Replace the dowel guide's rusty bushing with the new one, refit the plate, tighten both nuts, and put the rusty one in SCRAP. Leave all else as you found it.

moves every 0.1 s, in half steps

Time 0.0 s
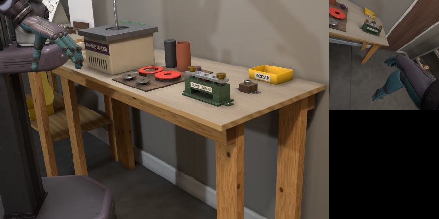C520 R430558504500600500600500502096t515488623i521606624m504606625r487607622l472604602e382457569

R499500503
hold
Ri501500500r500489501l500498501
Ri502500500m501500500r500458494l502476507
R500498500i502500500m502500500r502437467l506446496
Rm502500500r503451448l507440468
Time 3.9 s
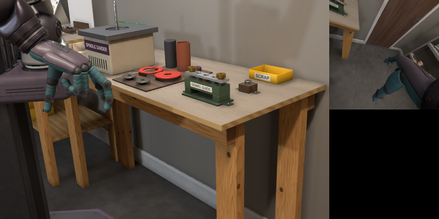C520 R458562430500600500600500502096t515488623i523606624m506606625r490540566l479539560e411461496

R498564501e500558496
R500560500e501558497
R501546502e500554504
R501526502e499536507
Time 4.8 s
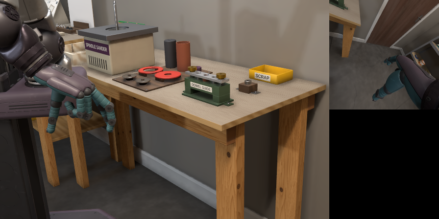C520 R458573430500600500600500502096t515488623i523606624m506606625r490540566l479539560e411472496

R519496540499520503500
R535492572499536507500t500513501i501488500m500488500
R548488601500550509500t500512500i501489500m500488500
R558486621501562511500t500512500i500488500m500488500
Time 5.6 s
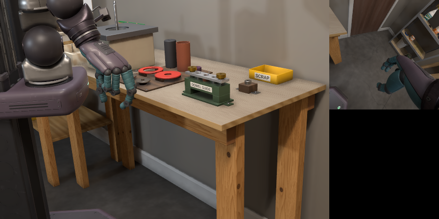C520 R473570462491599505585510448041t515518625i524574626m506575625r490540566l479539560e415464529

R548488597503552501500t500503500m500497500
R547488595501550497500i500498500
R545488591501550497500t501513498i499494499m500494498r500501498l500500498
R543488592498550496500t500503500i500499500m500498500r500501500l501500500e487506561
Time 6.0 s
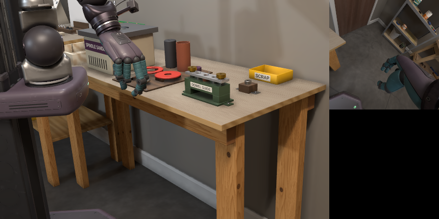C520 R480568476493599507570510429034t515522624i524570625m506572625r490540566l478539559e411464540

R543488592495550496500t500499500i500502500m500501500
R545490596494552497500r500500501l500500501
R551492607494556497500
R552492608493558495500
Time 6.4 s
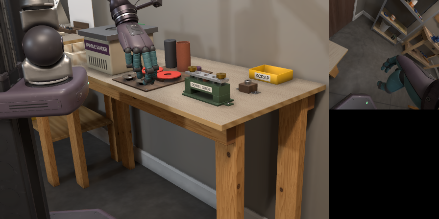C520 R489566494496600506544507410036t515522624i524572625m506572625r490540566l479539560e410465549

R545494596493550495500e513496464
R536494578494540497500e517490410
R529496564496532497500e525492340
R529494557496530497500e544504315
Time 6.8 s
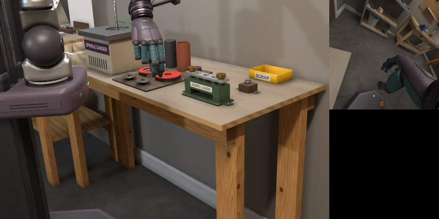C520 R494566506498600503525503403036t515521624i524572625m506572625r490540566l479539560e413463538

R532494558495530496500e569516329
R537496567496534497500e598528363
R539498579496538497500e623536402
R543500591497544499500e640544436
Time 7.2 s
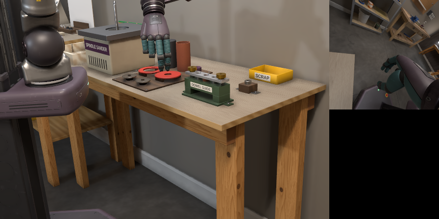C520 R501565518501600501504501400036t515521624i524572625m506572625r490540566l479539560e426467514

R549500607498552501500e659554467
R556500622498558501500e666560504
R560500633499562503500e656556549
R560500638499564503500e636550589
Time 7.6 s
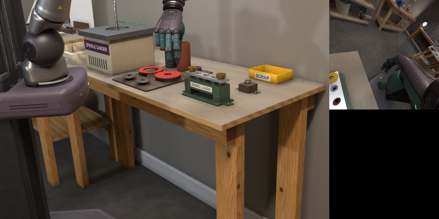C520 R509565535500600501476501403036t515521624i524572625m506572625r490540566l479539560e451475512

R561498639498566501500e614546615
R560498638498564501500e594546625
R557502628499562498500e577546627
R548512610499556498500e560544615
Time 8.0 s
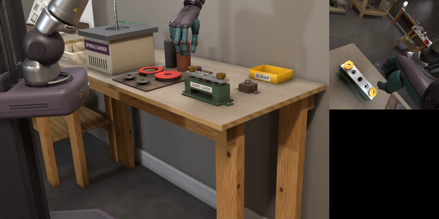C520 R520565559499600499439499421036t515521624i524572625m506572625r490540566l479539560e468483530

R533526577501548497500e541536592
R519534546502538499500e523526569
R508528520502524499500e510514545
R504516507502514499500e501506529
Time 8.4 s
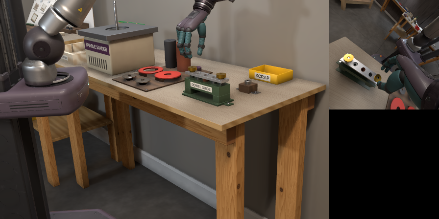C520 R524570567499600500424499435036t515521624i524572625m506572625r490540566l479539560e473488543

hold
R499502498
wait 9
R496498497
hold
hold
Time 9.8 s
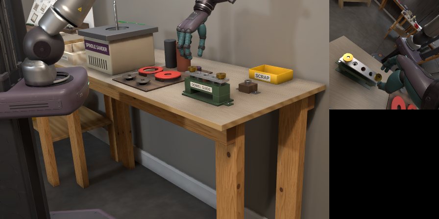C520 R524571567500600500423500436036t515521624i524572625m506572625r490540566l479539560e473488545

hold
R493512499e497500511
R487528500500498500500e495498521
R485540501e492500529
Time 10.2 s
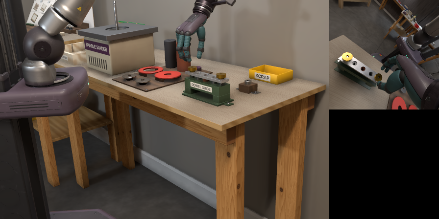C520 R523573567500600500423500436036t515521624i524572625m506572625r490540566l479539560e472488546

R487542500e494502532
R493540499e497504529
R495536498t500506500i500494500m500495500e501506524
R497526499t500505500i500498500m500498500e501506520
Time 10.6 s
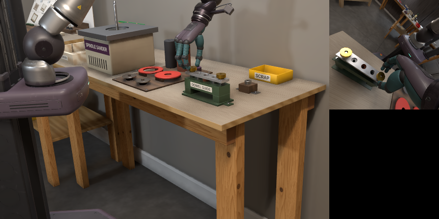C520 R521580567500600500424500436031t515524624i524569625m506570625r490540566l479539560e472488551

R497516499t501519495i499491498m500492497r500500498l500500498e499504516
Rt500499500i500495500m500496500r499500500l501500500e498502513
Ri500499500
Rt501507499i500498500m500500501
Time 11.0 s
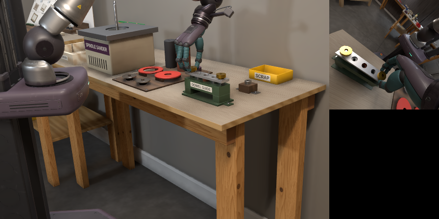C520 R521581567500600500424500435026t515525624i524566625m506566625r490540566l479539560e472488553

Rt503528491i499490497m500491496r500500498l500500498
Rt505542481i497481493m499483492r501500497
Rt506543478i497478491m499482491l501500497
Rt506543477i497475490m499481491r500500497l501501497
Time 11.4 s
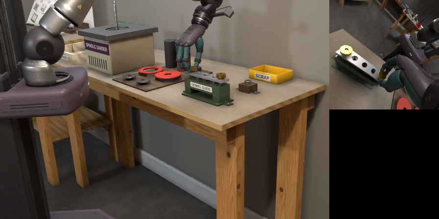C520 R522581568500600500424500435019t514530623i524566625m505562623r490540563l479539557e472488553

R497498495t507543477r500500497
R497498495500488500500m501484493r500500497l500500498
R499498494499466498500t508542478m502486494r500500497l500500498e481490519
R499498494499436498500t508540480i493478491m501487494l500500498
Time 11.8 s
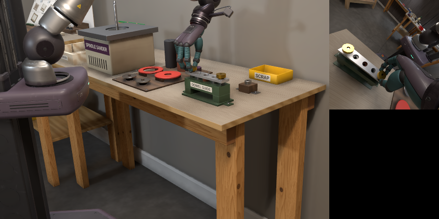C520 R521581568500600500431500428018t512530623i527564625m505561623r490540560l479540554e471488554

R499498494499406498500t508537482i493480492m500488494r500501497l500501498
R499498494500384500500t508534485i495481493m500490495l500501498
R500498496500374500500t507533486i498481493m501491496
R500498496500368500500r499501499l500501499
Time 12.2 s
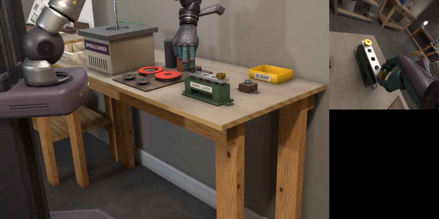C520 R521581568500600501485501401019t514529624i525565625m505561623r491541557l479541552e462482556

R501498497499366498500
R501498497499374498500
R502498499499390498500i496481493r500501499
R502498499499418498500t503517495i498490497m500495498
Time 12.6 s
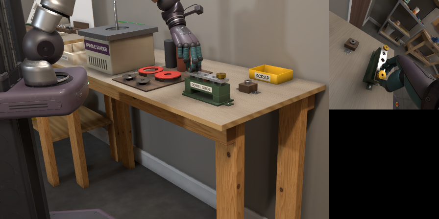C520 R521581567500600500544500410019t514529624i525565625m505561623r490542557l478541551e451474550

R501498502499452498500t499500500i500499500m500499500r500499500
Rt500498500i500502500m500502500r500499501
R501500502500490500500t500497500i500504500m500504500
R501500502500496500500t501490500i500510500m500511501r500500502l500499501
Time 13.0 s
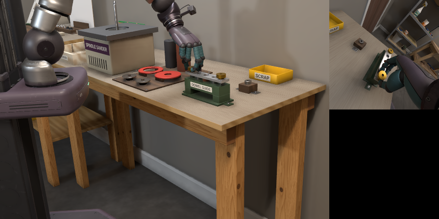C520 R521581567500600500562500421026t514526624i525569625m505565624r490541557l478541551e448472548

R500498500t501488500i499511500m501515501l500499503
Rt501492500i499506500m502512501r500499506l500499503
Rt501498500i499501500m501504501r500499504l501499506
hold
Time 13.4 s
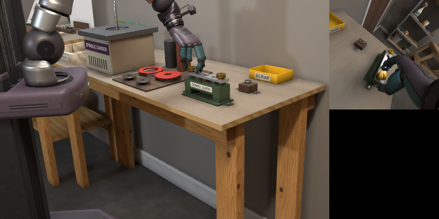C520 R522581567500600500562500421046t515516624i524577625m506578625r490540562l478540555e448472548

Rm500498500r500500502l501499504
Rr500500502
Rr500500502
Rr500500502
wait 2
R500500470
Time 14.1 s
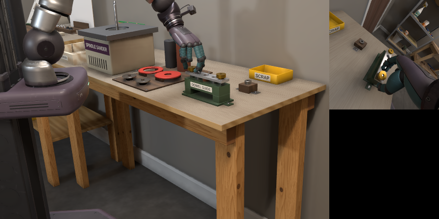C520 R521581567500600500562500421045t515517624i524576625m506576625r490540566l479539559e448472548

R505500444e494492476
R514498432
R525498440
R538498460t500506500
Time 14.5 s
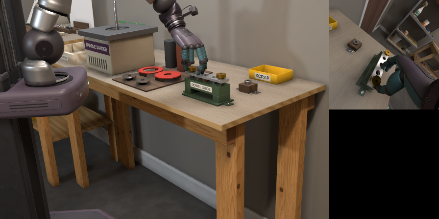C520 R523581560500600500562500421050t514511624i524576625m506576625r490540566l479539559e447471545

R550498483t502509500
R547498512t505509500
R536500535t508506500
R511500548t509501501
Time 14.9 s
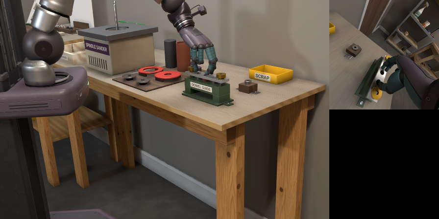C520 R530581558500600500562500422038t512523623i524576625m506576625r490540566l479539559e451473545

R485500549
R463500533t505494501
R450502512t501491501
R451502487t496489501
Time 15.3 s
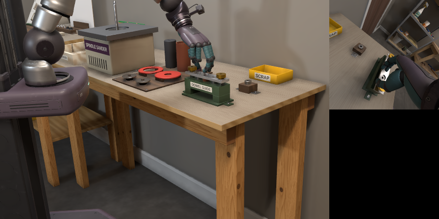C520 R528581564500600500562500421036t523526624i524576625m506576625r490540566l479539559e450473547

R460502467t492489501
R483500450t490493500
R508498446t489501500
R532498461t489508499
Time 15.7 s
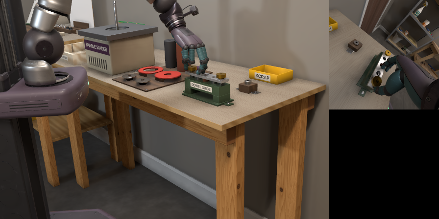C520 R523581559500600500562500422058t517503624i524576625m506576625r490540566l479539559e447471545

R547498482t493514500
R547498512t500516500
R536498535t506513500
R512500548t509508500
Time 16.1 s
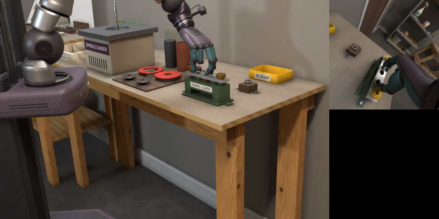C520 R529581557500600500562500421043t505519623i524576625m506576625r490540566l479539559e451473546

R486500550t510501501
R464500535t508495502
R449502515t506489502
R449502488t500484503
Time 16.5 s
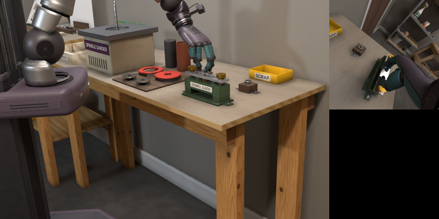C520 R528581564501600500562500421028t524533622i524576625m506576625r490540566l479539559e450473548

R456502467t493480503
R478504453t490477503e486492478
R497504447t483480502
R523502457t480491500
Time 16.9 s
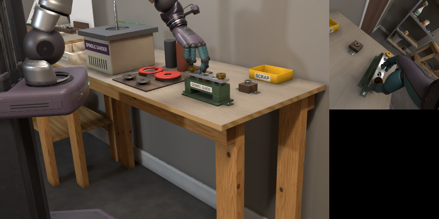C520 R524581561501600501562500421055t534507624i524576625m506576625r490540566l479539559e447471545

R542500476t483507500
R547500503t484517499
R541498526t495521499
R519498544t507519500
